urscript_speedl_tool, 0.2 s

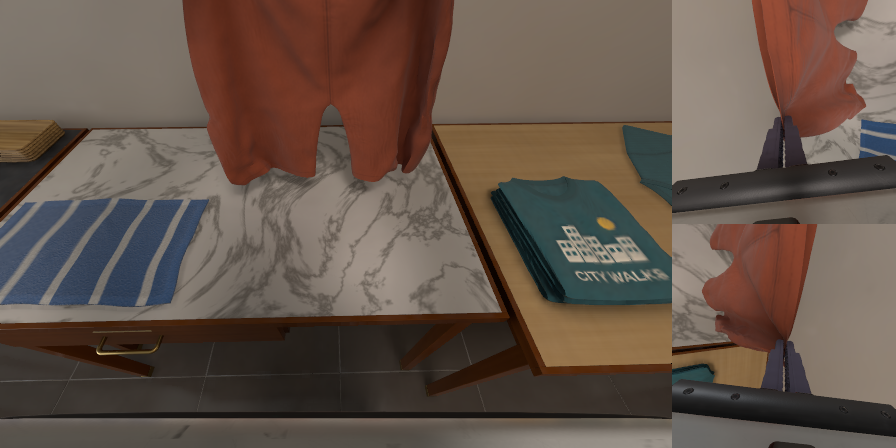R 148 11 530, -1 76 64, -2 -64 76, 4. L -177 11 522, -2 77 64, 2 64 -77, 4. Base. Head 0 52. Camera 684, 0 79 62, 100 0 0

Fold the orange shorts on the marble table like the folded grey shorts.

speedl(in_tool([0.000, 0.000, 0.000, 0.00, 0.00, 0.00]), a=5) # right
rq_move(247) # right
speedl(in_tool([0.000, 0.000, 0.000, 0.00, 0.00, 0.00]), a=5) # left
rq_move(255) # left
set_base([0.000, 0.000, 0.00])
set_head([0.00, 0.00])
